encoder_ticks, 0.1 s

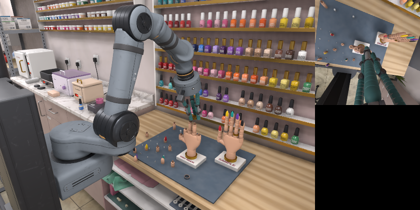R joints 62 -63 10 114 -11 41 -70, 534 -137 237, 35 0 -94, 82 -49 30, 21. Torso joints 762. Base. Camera -187 -622 620, 67 65 -36, 69 -72 -2
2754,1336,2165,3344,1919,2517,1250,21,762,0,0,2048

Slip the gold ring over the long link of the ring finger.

2771,1324,2159,3373,1941,2479,1249,13,762,0,0,2048
